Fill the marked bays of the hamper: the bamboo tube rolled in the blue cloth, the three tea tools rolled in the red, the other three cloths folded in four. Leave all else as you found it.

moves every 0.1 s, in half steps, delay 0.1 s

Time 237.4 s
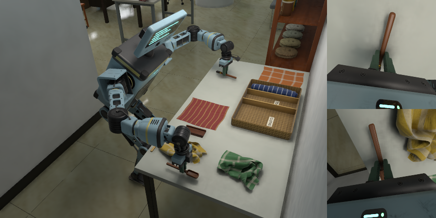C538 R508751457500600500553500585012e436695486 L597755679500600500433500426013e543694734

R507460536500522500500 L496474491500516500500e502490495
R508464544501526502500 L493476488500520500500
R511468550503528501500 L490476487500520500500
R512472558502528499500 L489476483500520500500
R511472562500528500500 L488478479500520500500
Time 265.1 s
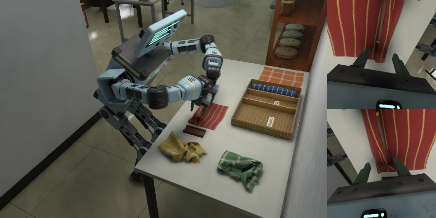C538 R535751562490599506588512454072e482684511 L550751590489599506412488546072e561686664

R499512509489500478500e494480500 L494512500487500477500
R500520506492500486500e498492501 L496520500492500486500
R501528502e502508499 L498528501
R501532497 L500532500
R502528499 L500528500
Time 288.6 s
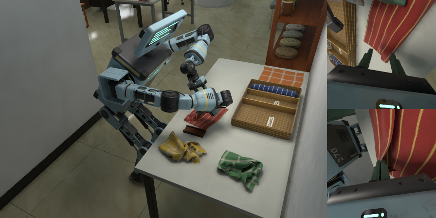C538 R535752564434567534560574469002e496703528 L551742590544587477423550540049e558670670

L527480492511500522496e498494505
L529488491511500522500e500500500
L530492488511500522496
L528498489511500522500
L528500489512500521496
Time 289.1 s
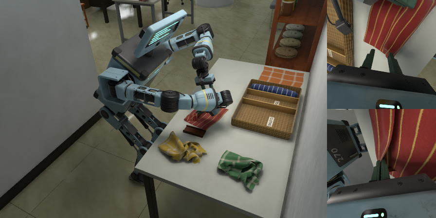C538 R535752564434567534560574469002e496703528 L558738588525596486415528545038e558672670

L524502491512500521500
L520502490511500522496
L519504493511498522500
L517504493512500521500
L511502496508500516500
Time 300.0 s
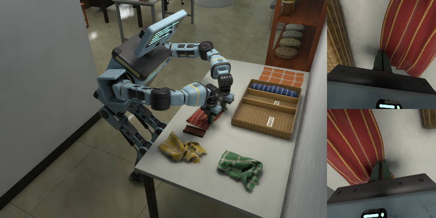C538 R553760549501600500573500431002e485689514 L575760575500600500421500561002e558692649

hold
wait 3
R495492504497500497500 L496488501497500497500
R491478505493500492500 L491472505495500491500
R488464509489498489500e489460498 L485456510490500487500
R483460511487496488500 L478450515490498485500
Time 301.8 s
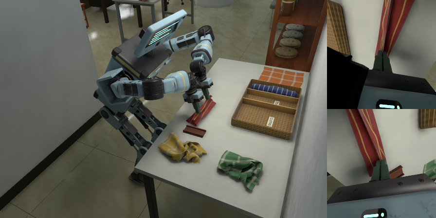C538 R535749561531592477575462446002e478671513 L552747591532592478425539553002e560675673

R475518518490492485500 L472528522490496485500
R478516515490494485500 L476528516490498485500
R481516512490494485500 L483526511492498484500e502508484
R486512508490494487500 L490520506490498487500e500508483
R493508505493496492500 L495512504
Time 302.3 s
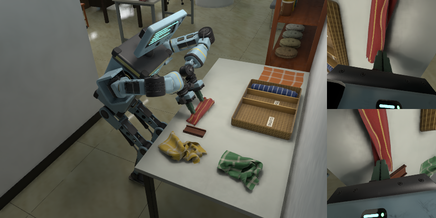C538 R529753566545585472571447455002e481671516 L545754595545585471430553547002e560677671

R499502503
R500500500500500500500 L500502500500500500500
hold
L500500500
hold
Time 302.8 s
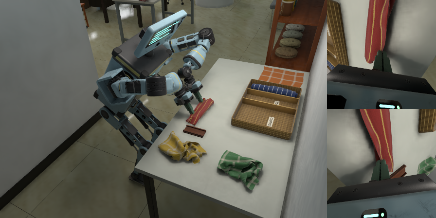C538 R528754566548583471571444456002e482671517 L545755596546583469431556546002e560678670

hold
hold
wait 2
R493504505495500493500 L498504501497500493500
R487508510490500487500 L496506501492500486500
R483510511490500485500 L495506504489500483500
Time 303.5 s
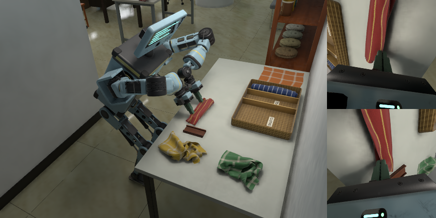C538 R527754567550581469569441457002e484672519 L545755596549581468433558545002e560679669

R485510510490500485510 L494504502490500485510
R490504508494500490508 L494502502495500491508
R495496504497500497512 L496496501497500497515
R494490502500500500500 L494488502
R493490503 L493484503
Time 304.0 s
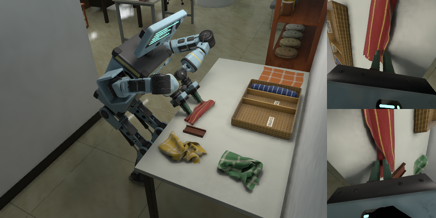C538 R525755569557574465563433461017e487673523 L544755597556574463438567541016e561680667

R496492501
hold
hold
L500500500
hold
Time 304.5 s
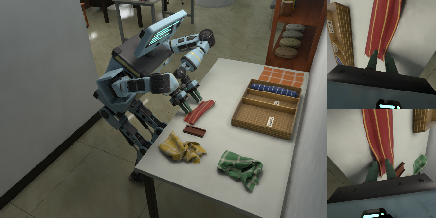C538 R524754569557574465563433461022e486672522 L543754597556574463438567541022e560679668

hold
R497496503 L496490506
R493492505 L492482514
R492488507501500502500e495484504 L493476520501500502500e496476517
R495486508504500505500 L497476520504498505500
R497484510510500509500 L503474525507498512500
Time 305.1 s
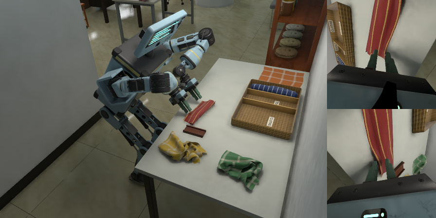C538 R523752570556575466564434460022e486670523 L542750600555575463437566541022e560675671

R501484508516500513506 L507476529511498517500
R506482510517500515500 L513474534511498517500
R511482511517498515510 L518474536511496517500
R515484511517498515500 L523474538509496518500e494500573
R519488510517500515509 L527474541510498520503e495516575
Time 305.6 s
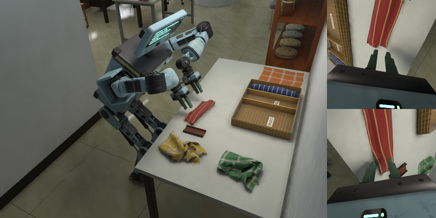C538 R524747573547585477572448453035e480669517 L545743608544585472427552545022e558671689

R525492510515500516500 L531476542512498519500e494518569
R527494509515500516508 L534478543511496517500e489508560
R526496505517500515500 L535480540511496517500e488506552
R526498505516498513508 L536482537511498517500e492516546
R525504503516498513500 L535484536511498517500
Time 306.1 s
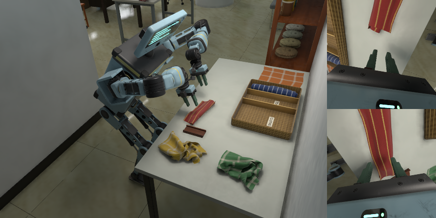C538 R531745574534594489578466447059e479672514 L553737619529594482419534547025e556675705

R525506503517500515508 L535488536512496519500
R522506502517500515500 L533490530512496519500
R520508501516500513508e506518498 L532490526511498517500
R515508501514500514500 L527492524511498517500
R513508501515500516508 L526492522511496517500
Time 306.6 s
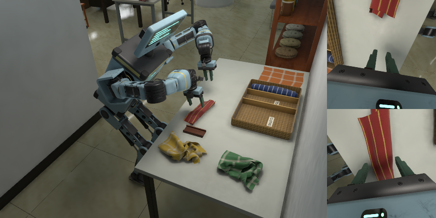C538 R537747575521598503581485444076e480677512 L562733628513599492414515548025e555677709

R513508501517500515500 L525494520511496517500
R513508499516500513500 L521494515508498516500
L513498510506498510500
hold
R499498503500498500500
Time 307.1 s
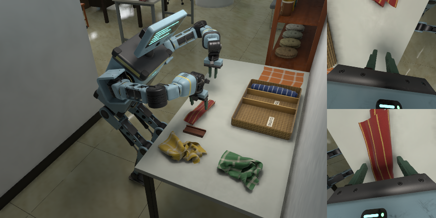C538 R539749575510598514582500443085e481683511 L567732632500600500411500546025e556678708

hold
hold
R498514501500504500505
R496526501500506500509
R494530502500508500500
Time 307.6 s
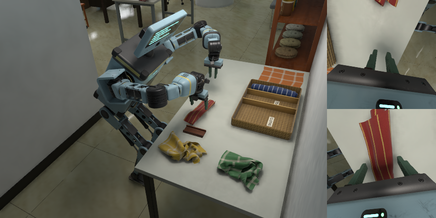C538 R539751575510598514582500442094e482684511 L567732632500600500411500546025e556678708

R496528501500508500500
R498526501e503502503
R498522501e503502503
R500518500e503506501
R500518500500500500497e501512497
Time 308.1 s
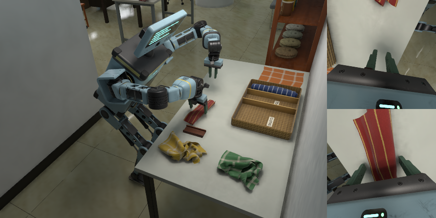C538 R538757576510598514579500439094e482686512 L567732632500600500411500546025e556678708

R503510497
R507504495500500500497
R509500495 L500500500
R509500495500500500497
R508500493
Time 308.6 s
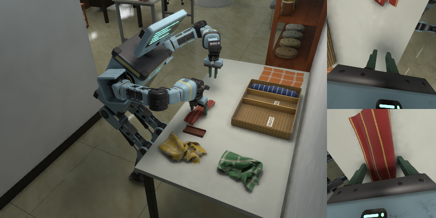C538 R539759575510598514579500439084e483687512 L567732632500600500411500546025e556677708

R507500495500500500497
hold
R502500499500500500497
hold
R500500500500500500497
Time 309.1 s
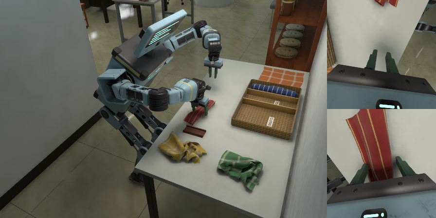C538 R541759574510598514579500439078e483688512 L567732632500600500411500546025e556677708

hold
R500500500500500500497
hold
R500500500500500500497
hold
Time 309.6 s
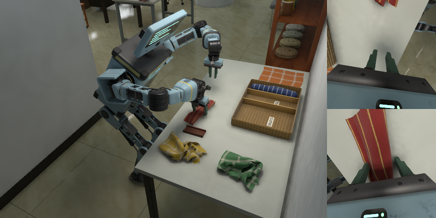C538 R540759574510598514579500439069e483688512 L567732632500600500411500546025e556677708

R500500500500500500497
hold
R500500500500500500497
hold
R500500500500500500497
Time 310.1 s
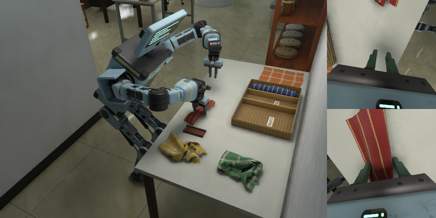C538 R540759574510598514579500439064e483688512 L567732632500600500411500546025e556677708

hold
R500500500500500500497
hold
R500500500500500500497
hold
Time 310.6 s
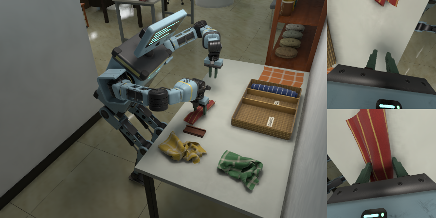C538 R540759574510598514579500439055e483688512 L567732632500600500411500546025e556677708

R500500500500500500497
hold
R500500500500500500497
hold
R500500500500500500497
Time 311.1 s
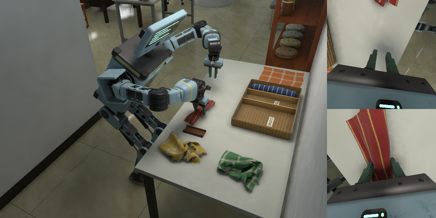C538 R540759574510598514579500439049e483688512 L567732632500600500411500546025e556677708

hold
R500500500500500500497
hold
hold
R500500500500500500497
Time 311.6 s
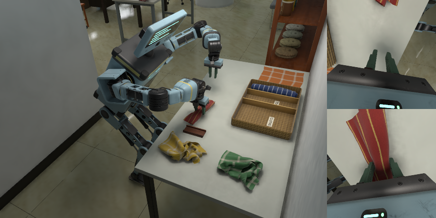C538 R540759574510598514579500439043e483688512 L567732632500600500411500546025e556677708

R500500500500500500497
R500500500500500500497
hold
R500502500500500500497
hold
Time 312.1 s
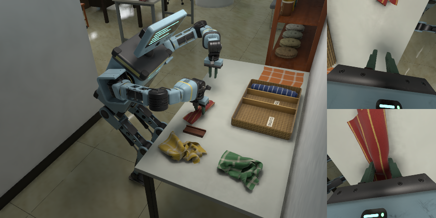C538 R540759574510598514579501439041e483687512 L567732632500600500411500546025e556677708

R501504497500500500497
hold
R500500500500500500497
hold
R500500500500500500497
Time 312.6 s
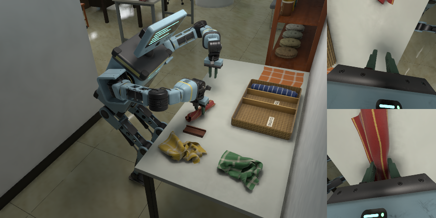C538 R540759574510598514579500439034e483688512 L567732632500600500411500546025e556677708

hold
R501494502500500500497
R503488501500500500497
R503486501500500500497
R503484501500500500497
R505474502
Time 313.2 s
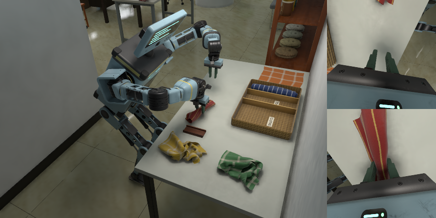C538 R541756574510598514579500439028e483687512 L567732632500600500411500546025e556677708

R508464505500500500497
R509458507e502474510
R507462506500500500497
R505476502
R502494499500500500497
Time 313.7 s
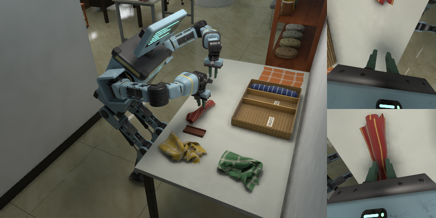C538 R543747575510598514579500439022e483682513 L567732632500600500411500546025e556677708

hold
R500500500500500500497
R500500500
R500500500500500500497
hold
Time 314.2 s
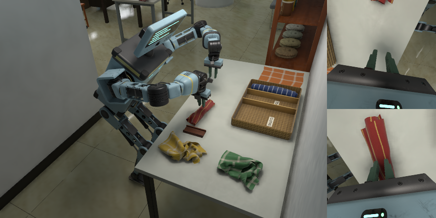C538 R543747575510598514579500439013e483682513 L567732632500600500411500546025e556677708

R500500500500500500497
hold
R500500500500500500497
hold
R500500500500500500497
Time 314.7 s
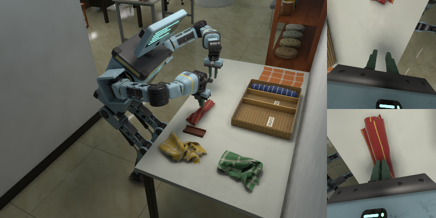C538 R543747575510598514579500439005e483682513 L567732632500600500411500546025e556677708

R500500500500500500526
R497504499495498504500
R495506498490496506540
R495506498488496509540
R497506497487496510540
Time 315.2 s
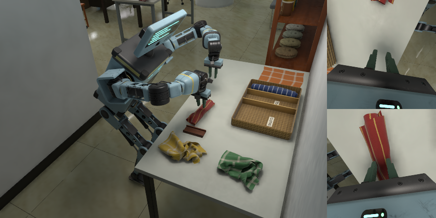C538 R542748575506599509581500441042e485681516 L567732632500600500411500546025e556677708

R497508497487496510540
R495510498488496509536
R495518498491496505500
R497528499
R499532498
